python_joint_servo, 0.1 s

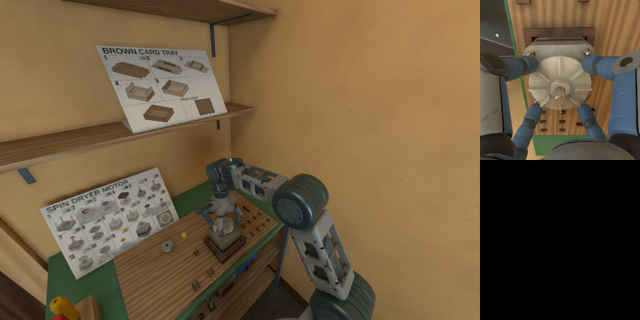R joints 76 -100 26 81 0 73 49, 496 10 149, 0 0 -100, 90 -43 0, 82, tips 0 -50 157, 50 0 157, 0 50 157, -50 0 157. Torso joints 581. Base. Camera 24 129 728, 80 -33 -50, -38 -93 0
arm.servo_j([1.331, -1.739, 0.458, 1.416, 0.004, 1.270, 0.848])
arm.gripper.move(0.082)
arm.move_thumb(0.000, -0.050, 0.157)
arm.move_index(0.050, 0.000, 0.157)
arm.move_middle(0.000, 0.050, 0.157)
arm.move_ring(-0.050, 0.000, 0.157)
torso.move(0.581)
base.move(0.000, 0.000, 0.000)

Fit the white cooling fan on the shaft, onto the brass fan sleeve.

arm.servo_j([1.314, -1.723, 0.445, 1.433, 0.001, 1.265, 0.850])
arm.gripper.move(0.067)
arm.move_thumb(0.000, -0.045, 0.157)
arm.move_index(0.043, 0.000, 0.156)
arm.move_middle(0.000, 0.042, 0.156)
arm.move_ring(-0.043, 0.000, 0.156)
torso.move(0.579)
